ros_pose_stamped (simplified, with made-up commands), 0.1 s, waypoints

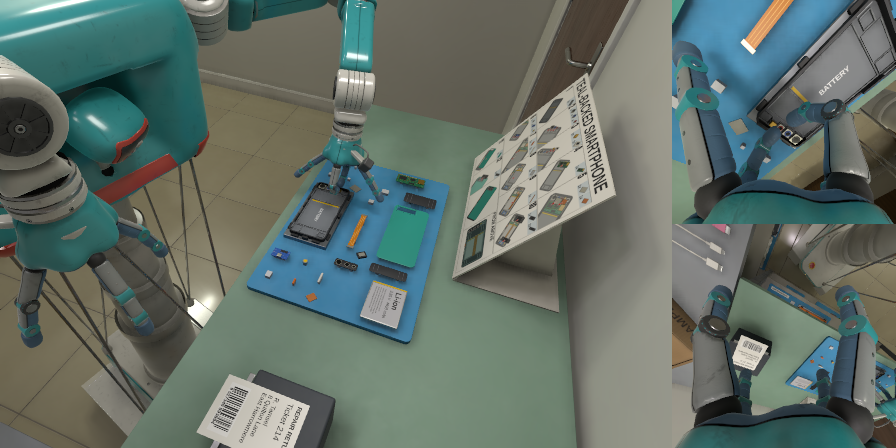R 355 -150 223, 0 0 -100, 0 100 0, 126, tips 0 -73 123, 72 0 123, 0 72 123, -72 0 123. L 336 332 43, 3 -16 -99, 28 -95 16, 13, tips 0 13 111, 93 0 112, 0 -14 112, -93 0 111. Camera 692 -221 592, -38 60 -70, 81 59 6
right_pose: {position: {x: 0.3555, y: -0.1498, z: 0.2233}, orientation: {x: -0.001, y: -1.000, z: 0.000, w: 0.001}}
right_gripper: {position: 0.1261}
right_thumb: {thumb_x: 0.0000, thumb_y: -0.0726, thumb_z: 0.1232}
right_index: {index_x: 0.0724, index_y: 0.0000, index_z: 0.1233}
right_middle: {middle_x: 0.0000, middle_y: 0.0724, middle_z: 0.1233}
right_ring: {ring_x: -0.0724, ring_y: 0.0000, ring_z: 0.1233}
left_pose: {position: {x: 0.3363, y: 0.3318, z: 0.0426}, orientation: {x: 0.986, y: 0.141, z: 0.001, w: 0.083}}
left_gripper: {position: 0.0134}
left_thumb: {thumb_x: 0.0000, thumb_y: 0.0126, thumb_z: 0.1108}
left_index: {index_x: 0.0928, index_y: 0.0000, index_z: 0.1115}
left_middle: {middle_x: 0.0000, middle_y: -0.0142, middle_z: 0.1116}
left_ring: {ring_x: -0.0934, ring_y: 0.0000, ring_z: 0.1109}

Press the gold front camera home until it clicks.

right_pose: {position: {x: 0.3562, y: -0.1500, z: 0.2230}, orientation: {x: 0.001, y: -1.000, z: 0.000, w: 0.001}}
left_pose: {position: {x: 0.3401, y: 0.3181, z: 0.0369}, orientation: {x: 0.978, y: 0.137, z: -0.002, w: 0.155}}
left_gripper: {position: 0.0143}
left_thumb: {thumb_x: 0.0000, thumb_y: 0.0124, thumb_z: 0.1108}
left_index: {index_x: 0.0946, index_y: 0.0000, index_z: 0.1102}
left_middle: {middle_x: 0.0000, middle_y: -0.0142, middle_z: 0.1113}
left_ring: {ring_x: -0.0951, ring_y: 0.0000, ring_z: 0.1095}
